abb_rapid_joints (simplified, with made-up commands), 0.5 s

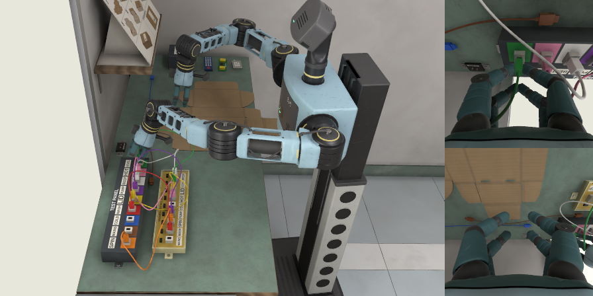R joints 79 72 -70 120 85 -95 -37, 437 -292 183, 15 -1 -99, 10 99 0, 28, tips 19 -22 131, 19 22 131, -19 22 131, -19 -22 131. L joints 89 -9 -104 50 77 -63 -30, 606 -98 93, 42 -8 -90, 12 99 -4, 5, tips 19 10 129, 19 -11 130, -19 -5 128, -19 4 128. Torso joints 689. Base. Camera 503 1174 1173, -12 -76 -64, -99 13 4
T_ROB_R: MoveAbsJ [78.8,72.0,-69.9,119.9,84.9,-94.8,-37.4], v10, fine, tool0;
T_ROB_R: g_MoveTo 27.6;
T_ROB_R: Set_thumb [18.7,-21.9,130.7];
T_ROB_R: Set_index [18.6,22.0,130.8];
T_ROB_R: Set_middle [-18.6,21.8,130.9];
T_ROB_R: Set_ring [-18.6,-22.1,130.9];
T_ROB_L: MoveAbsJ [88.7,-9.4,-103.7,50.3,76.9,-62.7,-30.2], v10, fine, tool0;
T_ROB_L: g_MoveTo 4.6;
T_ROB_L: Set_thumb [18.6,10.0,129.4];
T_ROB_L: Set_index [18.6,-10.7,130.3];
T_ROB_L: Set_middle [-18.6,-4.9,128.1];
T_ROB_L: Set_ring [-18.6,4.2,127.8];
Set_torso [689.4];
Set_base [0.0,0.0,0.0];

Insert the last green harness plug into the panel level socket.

T_ROB_R: MoveAbsJ [78.9,71.8,-69.9,119.5,84.9,-94.8,-37.6], v10, fine, tool0;
T_ROB_R: Set_index [18.6,21.5,130.8];
T_ROB_R: Set_middle [-18.6,21.5,131.1];
T_ROB_R: Set_ring [-18.6,-21.4,130.8];
T_ROB_L: MoveAbsJ [87.4,-10.0,-104.2,48.8,76.3,-61.7,-30.7], v20, fine, tool0;
T_ROB_L: g_MoveTo 0.0;
T_ROB_L: Set_thumb [18.6,-19.2,110.4];
T_ROB_L: Set_index [18.6,32.3,93.8];
T_ROB_L: Set_middle [-18.6,31.8,95.7];
T_ROB_L: Set_ring [-18.6,-31.6,95.9];
Set_base [0.0,-0.1,0.0];
